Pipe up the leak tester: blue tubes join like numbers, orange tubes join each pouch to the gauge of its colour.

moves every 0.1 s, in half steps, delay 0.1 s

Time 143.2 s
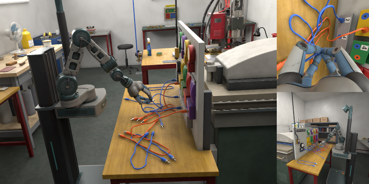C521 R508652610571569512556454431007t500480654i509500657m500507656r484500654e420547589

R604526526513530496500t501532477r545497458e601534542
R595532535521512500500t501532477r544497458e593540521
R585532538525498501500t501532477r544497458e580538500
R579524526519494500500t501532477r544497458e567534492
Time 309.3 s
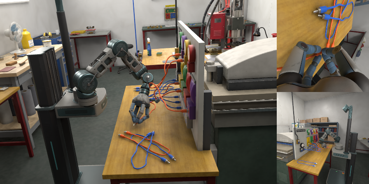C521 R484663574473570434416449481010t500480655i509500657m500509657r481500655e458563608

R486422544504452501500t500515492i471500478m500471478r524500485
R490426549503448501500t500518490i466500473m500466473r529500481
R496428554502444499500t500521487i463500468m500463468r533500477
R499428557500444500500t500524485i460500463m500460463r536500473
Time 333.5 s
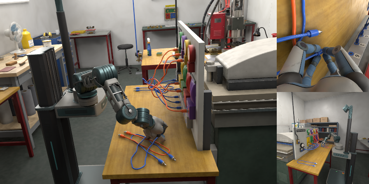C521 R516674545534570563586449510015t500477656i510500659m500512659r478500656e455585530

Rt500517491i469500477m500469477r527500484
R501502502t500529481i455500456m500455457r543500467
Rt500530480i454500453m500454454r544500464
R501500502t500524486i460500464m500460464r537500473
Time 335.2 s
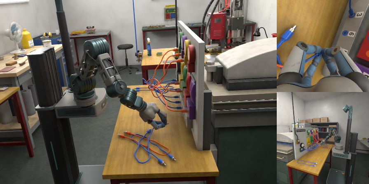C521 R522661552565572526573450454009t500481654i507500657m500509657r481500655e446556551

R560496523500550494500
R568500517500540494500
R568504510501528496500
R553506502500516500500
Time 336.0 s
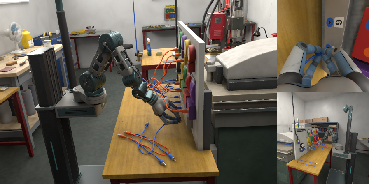C521 R541661556573568497545448427009t500481654i507500657m500509657r481500655e462553568

R501500502
Ri464500469
hold
hold
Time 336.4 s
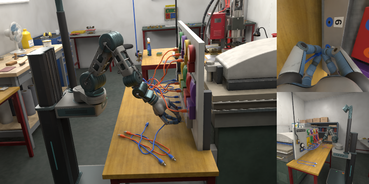C521 R541661556573569497545448427010t500480654i507500657m500509657r481500655e462553568

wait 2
R503502501499502496500
R504502501500502487500
R506504500500502485500
R508502498t500522488i462500466m500461467r536500474
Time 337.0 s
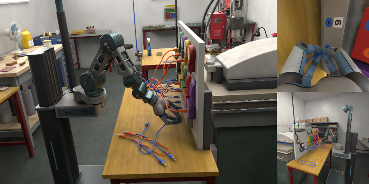C521 R542661556575566496543447427010t500480654i507500657m500509657r481500655e463554567

R508500500t500520489i464500469m500463469r534500476
R511498501
R510500499
R510500499
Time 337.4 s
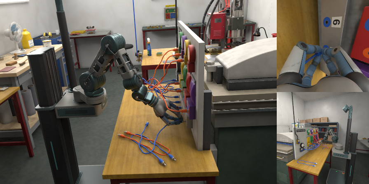C521 R544661556578563496540445427010t500480654i507500657m500509657r481500655e465555566

R514500498t500523486i460500463m500460464r538500471
R516502499t500526483i457500457m500456458r542500466
R516502499t500529481i454500451m500453452r545500461
hold
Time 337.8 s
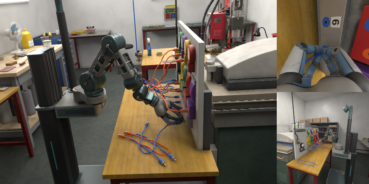C521 R545661556577563496541445427009t500480654i507500657m500509657r481500655e465555566

Ri454500452
hold
hold
hold
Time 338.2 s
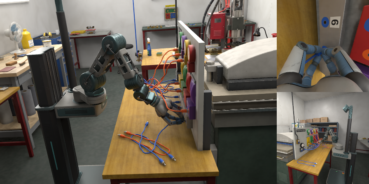C521 R545661556577563496541445427009t500481654i507500657m500509657r481500655e466556566

R508500498
hold
R511500496
R513500496
R518500497
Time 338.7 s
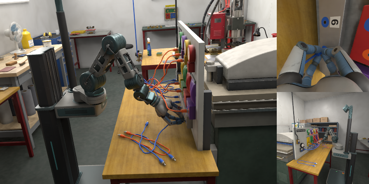C521 R545661556577563496541445427009t500481654i507500657m500509657r481500655e466556566

R520500496
R522502497
R526502496t500529480r544500462
R528502495
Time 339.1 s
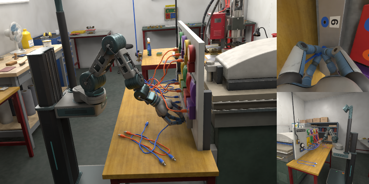C521 R546661556577564496541446427009t500481654i507500657m500509657r481500655e466556567

R530502497
R532504496
R534504496
R529506497
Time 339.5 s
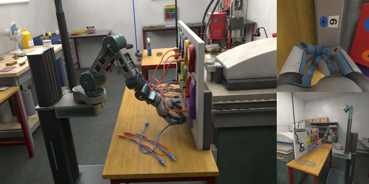C521 R547661556577564496541446427008t500482653i507500657m500509657r481500655e467556567

hold
hold
R516502499
R506502500
R502502499499500496500
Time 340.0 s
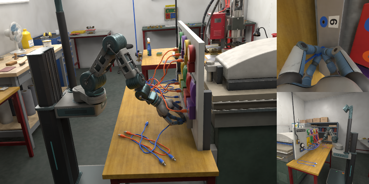C521 R547661556577564496541446427008t500482653i507500657m500509657r481500655e467556567

R498500501
hold
hold
Rt500520488i464500469m500463469r535500475
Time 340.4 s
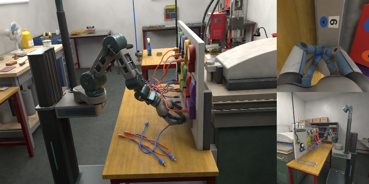C521 R547661556578562495540445427008t500482653i507500657m500509657r481500655e466556567

Rt500507497i486500492m500486492r513500494
Rt500499500i501500500m500501500r499500500
Rt500499500i502500500m500502500r498500500
hold
Ri499500499
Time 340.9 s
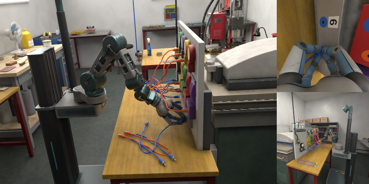C521 R547661556578562495540444427014t500479654i511500658m500512658r477500656e466556567

R496502501t500496500i504500499m500505499r496500499
R485500500t500490502i516500500m500515500r494500501
R469494501t500487503r492500501
R446488502501498502500t500492503i513500500r495500501
R426486504502496506500t500492502i513500500m500512500r493500501
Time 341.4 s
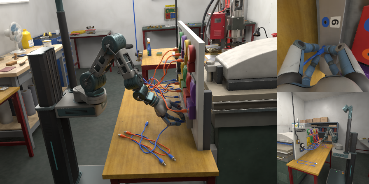C521 R544661556578563495540445427033t500471656i521500657m500522657r472500656e464555566

R407486504500490508500t500498501i510500500
R395486507499480511500e400476483
R398488509500464513500e390488469
R407490512500450513500e404498461
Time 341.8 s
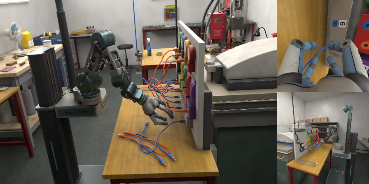C521 R525658557574567501548447430049t500465658i533500658m500533657r466500657e449549564

R427494514500442508500m500501500
R444498515500438506500
R461500514499438504500
R473502513497438503500
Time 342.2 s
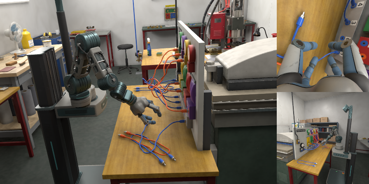C521 R509657561564572527574451455050t500465658i535500658m500534657r465500657e434550556

R484504515497440503500
R493506517497440503500
R501506516499442503500
R507508515499446503500
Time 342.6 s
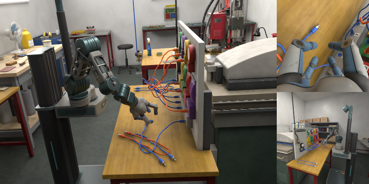C521 R504657565545574549587452492050t500465658i535500658m500535657r465500657e437555550

R510508513501454502500
R510508512501462502500
R507506508503472501500
R506504506502482499500
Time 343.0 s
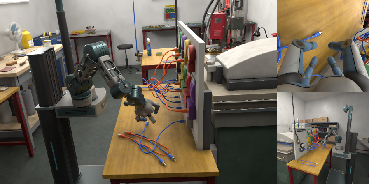C521 R505659568525575562585453523050t500465658i535500658m500535657r465500657e447562546

R504502505500492500500
hold
hold
hold
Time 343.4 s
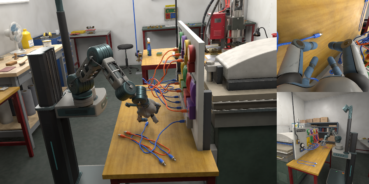C521 R505659569519574564583453530050t500465658i535500658m500535657r465500657e450564546

R493500511504498499500t500505500i495500500m500495500r505500500
R486502523506494498500
R478508536510492497500t500505500i495500500m500495500r505500500
R474514544511492496500t500501500i498500500m500498500r501500500
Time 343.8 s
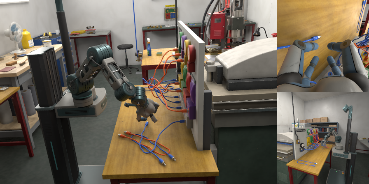C521 R503660572518572566582451530042t500470658i531500658m500531657r469500657e450564545

R478530536510494497500t500509496i487500495m500487495r513500495
R485544526506494498500t500501500i498500500m500499500r501500500
R493548513t500509497i487500495m500487495r513500495
R497542503t500513494i480500490m500480490r520500490
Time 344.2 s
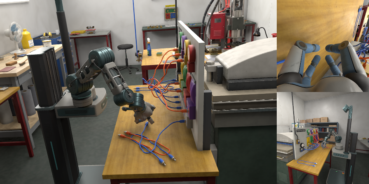C521 R499667579516568572580448531031t500474656i524500656m500524656r476500656e451567544

R499530498t500498501i504500502m500503502r497500502
R500520500
R500510500
R500504500t500501502i501500503m500501503r499500503
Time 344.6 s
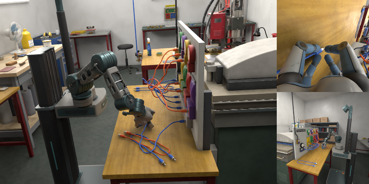C521 R499673579516568572580448531029t500475656i523500656m500523656r477500656e454572542

R502504499r503500501
R502504499i495500500r505500500
R500506500t500503500i494500500m500494500r505500500
R500506500t500499500i494500500m500494500r500500499
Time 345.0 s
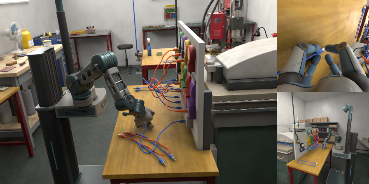C521 R499673579516568572580448531025t500477658i522500658m500521658r478500658e454572542

R500506500t500499500m500494500r499500500
Ri494500500m500494500
Ri494500499m500494499
Ri494500500m500494500
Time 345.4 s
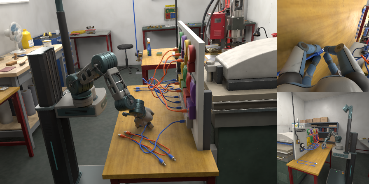C521 R499673579516568572579448531018t500478657i515500658m500515658r478500657e455573542

Ri494500500m500494500
Ri495500500m500495500
R500504500i494500499m500494499
Rt500512494i479500486m500479486r520500490
R500502500t500525485i461500468m500461468r538500474
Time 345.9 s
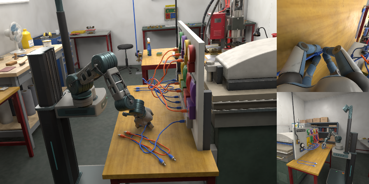C521 R499673579516568572579448531014t500478657i511500659m500511659r478500657e454573542

Rt500535476i451500449m500452449r549500457
Rt500529481i457500459m500457459r543500466
Rt500523486i463500468m500463468r536500474
Rt500522487i464500469m500464469r535500475
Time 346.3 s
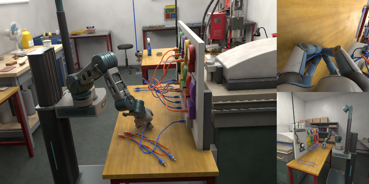C521 R499674579516568571580448531008t500481655i509500657m500508657r481500656e455573542

hold
R500496500500502500500
R501488497500508500500
R501478496498518501500
R504466492497532503500
R510456493497542503500
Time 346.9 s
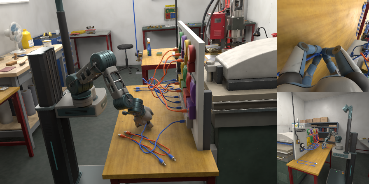C521 R500671579521568570582448526008t500481655i509500657m500508657r481500656e452570543

R519456494496548501500e450446534
R526460496496554501500
R531464499498556501500
R537470499500554500500t500525485i460500464m500460464r540500470
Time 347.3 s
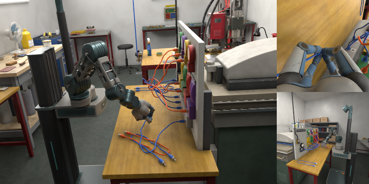C521 R504663577542571557587450498008t500481655i509500657m500508657r481500656e443559550

R544476501499554498500t500524486i462500467m500462467r538500472
R551480503501556497500t500527483i458500461m500459461r542500467
R564482503503556495500t500530480i455500455m500456455r545500461
R576484503503554495500t500531479i454500452m500454452r546500459e524484557
